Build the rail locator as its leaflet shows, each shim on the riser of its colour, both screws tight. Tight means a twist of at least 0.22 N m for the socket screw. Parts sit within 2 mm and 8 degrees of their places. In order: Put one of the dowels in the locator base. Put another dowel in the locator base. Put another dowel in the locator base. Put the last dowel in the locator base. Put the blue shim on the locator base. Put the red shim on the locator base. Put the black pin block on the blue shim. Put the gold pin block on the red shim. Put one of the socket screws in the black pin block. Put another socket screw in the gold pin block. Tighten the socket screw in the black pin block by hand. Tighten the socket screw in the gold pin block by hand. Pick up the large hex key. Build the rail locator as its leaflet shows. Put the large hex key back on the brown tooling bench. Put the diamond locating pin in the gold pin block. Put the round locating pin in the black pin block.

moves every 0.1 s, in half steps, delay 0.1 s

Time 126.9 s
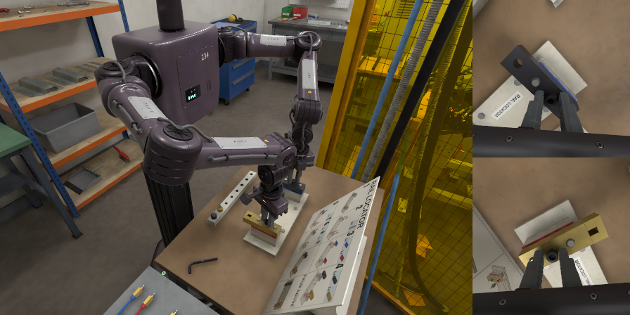C537 R525668385500600500436500577021e470568347 L555668434499600500596501528021e564563499

R498498502500392498500 L498498500500394500500
R498498502500392498500e511472508 L498498502500394500500
R498498502498394500500 L498498502500392500500
R498498500498394500500 L498500502500392500500
R496500499500394500500 L498500502502394500500
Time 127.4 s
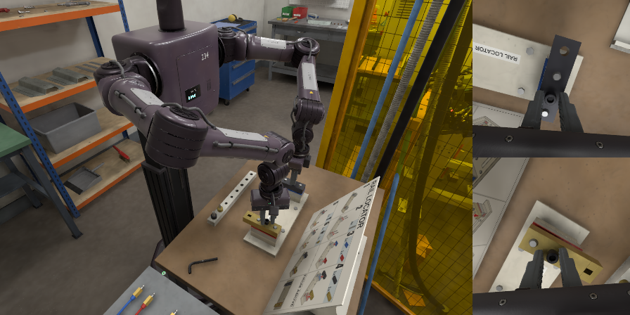C537 R525667386500600500403500475021e474558350 L555667434500600499516501599021e564570502

R498500502500394498500e514470513 L498498500502394500500e498514498
R498498500500392498500 L496498499500392500500
R498498500500392500500 L496498501500392500500e498510498
R496498501500394500500e508490510 L498500502500394500500e500500492
R498498502500394500500e505498505 L498498500500394500500
